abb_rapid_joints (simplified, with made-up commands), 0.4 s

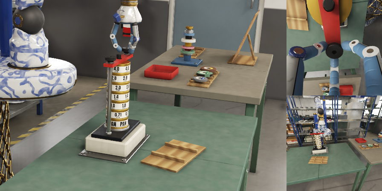R joints 33 9 20 116 -4 56 -136, 421 -93 1076, -1 0 -100, -57 82 0, 30, tips 0 -23 147, 22 12 147, -18 11 147. Torso joints 590. Base. Camera 427 -1747 1384, 3 96 -28, 100 -2 4
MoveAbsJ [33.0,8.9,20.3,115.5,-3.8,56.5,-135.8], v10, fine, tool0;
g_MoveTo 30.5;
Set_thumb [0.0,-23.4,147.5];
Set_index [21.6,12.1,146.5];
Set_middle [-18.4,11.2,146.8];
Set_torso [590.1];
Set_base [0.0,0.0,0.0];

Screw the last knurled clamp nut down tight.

MoveAbsJ [27.8,8.5,14.4,115.7,-2.3,56.3,-82.8], v60, fine, tool0;
g_MoveTo 13.6;
Set_thumb [0.0,-8.4,140.5];
Set_index [5.6,3.1,138.5];
Set_middle [-3.4,2.2,138.8];
Set_base [0.1,0.1,0.0];
